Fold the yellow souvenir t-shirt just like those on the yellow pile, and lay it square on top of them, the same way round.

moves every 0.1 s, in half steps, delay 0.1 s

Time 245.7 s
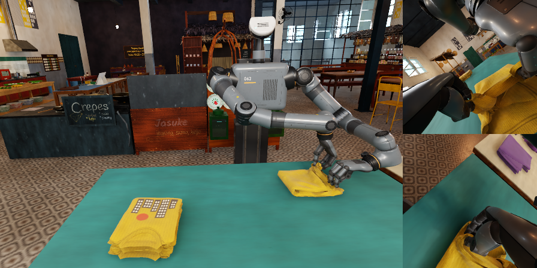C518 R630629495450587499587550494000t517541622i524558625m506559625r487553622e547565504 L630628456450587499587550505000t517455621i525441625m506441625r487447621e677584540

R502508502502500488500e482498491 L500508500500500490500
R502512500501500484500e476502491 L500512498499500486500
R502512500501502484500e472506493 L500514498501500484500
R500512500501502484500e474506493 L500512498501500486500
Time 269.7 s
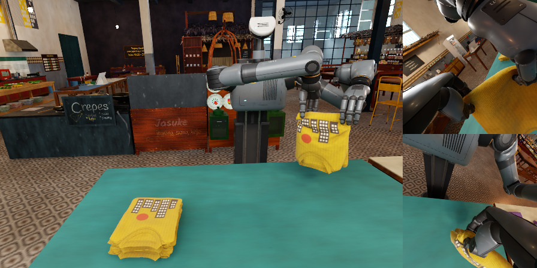C518 R596561470481594472557534575004t518538622i525559625m506560625r487555622e515523489 L626561447486597481559523577002t514459622i525440625m506441625r487448621e688569537

R491496476492480506500i498479491 L504496498494480504500m500513494
R489496478494480506500 L502496500494480504500
R489498478492480504500 L502498502496480502500
R491500478492480504500t503532484 L500498502496480502500
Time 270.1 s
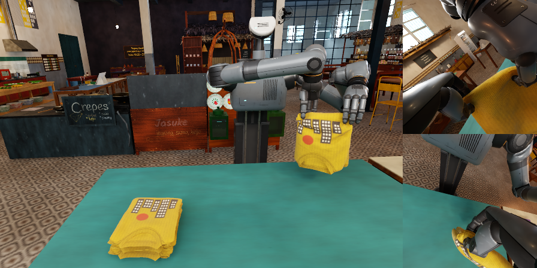C518 R594560464481592465543540581004t518538622i525559625m506560625r487555622e517521489 L627560447486596475545528584002t514459622i525440625m506441625r487448621e688571540

R491500478492480504500 L498500502494480502500
R491500478492480502500 L498502502494480502500
R489500478492480502500m500488494 L500500502494480502500
R489500478492480502500 L498498504494480500500
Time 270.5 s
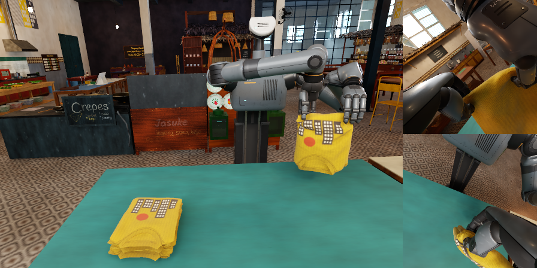C518 R592560459485589457530545584004t519539622i525559625m506560625r487554622e518520489 L627560447489595470531532589002t513459622i525440625m506441626r487448621e687573541

R491500480492480502500 L496500506494480500500
R491500480492480502500 L496500506492480502500
R491498480492480502500 L498500506494480502500
R491498482494480500500 L496500506494482500500e488514494
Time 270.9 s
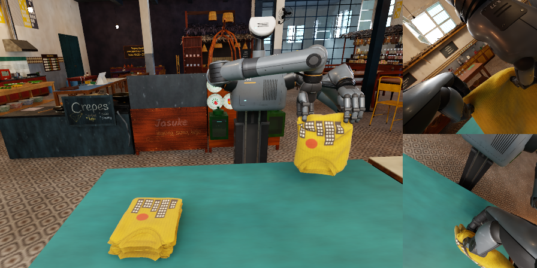C518 R590561454491586450516551585004t519539622i525559625m506560625r487554621e518518489 L627560448493593464517537591002t513459622i525441625m506440626r487448621e686575542

R493500484494484500500 L496500504496484500500e476530493
R496500488496488502500 L496500504496488500500e458544492
R498500494496492502500 L498500502498492500500e456542492
R498500498498496500500 L500500502e474524495
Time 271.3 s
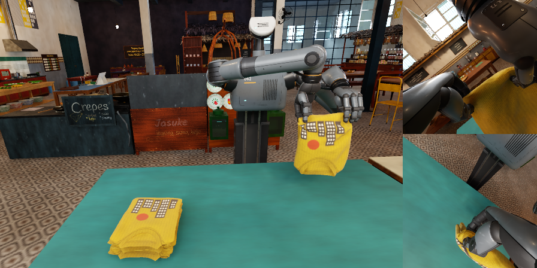C518 R589560451497584446505554584004t519539622i525559625m506560625r487554621e517518490 L626560448497591460506541591001t513459622i525441625m506440626r487448621e680581541

L500500502500498500500
R500500500
hold
hold
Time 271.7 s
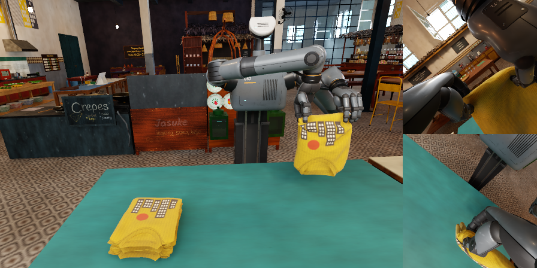C518 R589560450498584445504555584004t519539622i525559625m506560625r487554621e516518490 L626560449498591459504541591001t513459622i525441625m506440626r487448621e677584540

hold
hold
hold
hold
hold
